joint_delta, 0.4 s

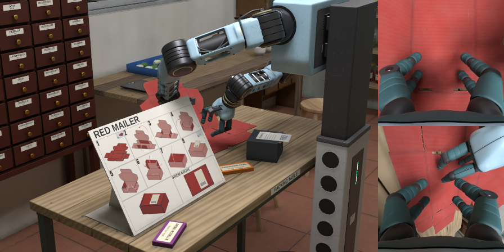R joints 33 -5 -89 90 -3 -101 97, 351 102 84, 59 -10 -80, 79 -13 60, 45, tips 19 -31 131, 19 31 131, -19 30 131, -19 -30 131. L joints 71 38 -113 80 119 -39 12, 443 102 27, -8 -53 -84, -99 15 0, 66, tips 18 41 131, 19 -41 131, -19 -44 131, -19 41 130. Torso joints 774. Base. Camera -692 1664 739, 56 -76 -33, -81 -59 -1

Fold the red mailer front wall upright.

R472486473491478493524501t500500500i500499501m500500500r500499501 L480492509478509502473501t500500500i500500500m500492500r500498502 T499 B500500500
